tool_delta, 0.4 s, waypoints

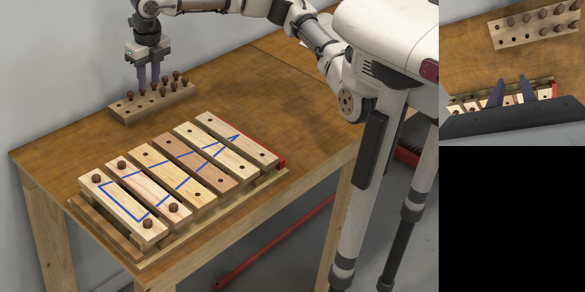R -149 833 1292, -1 100 0, 72 1 69, 31. Base. Camera 994, 3 63 78, 100 -4 0

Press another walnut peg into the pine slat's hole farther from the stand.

R559585515499500500500 B500500500
